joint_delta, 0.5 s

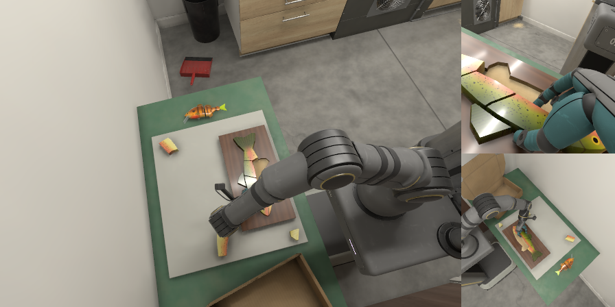R joints 13 52 12 93 146 -80 26, 387 -126 40, 0 -46 -89, -100 -2 2, 22, tips 14 16 104, 13 63 106, 5 38 53. Torso joints 574. Base. Camera 455 74 838, -3 -39 -92, -97 24 -7

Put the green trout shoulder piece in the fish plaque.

R493461509524478495471516t499489500i500511500m500500505 B500500500
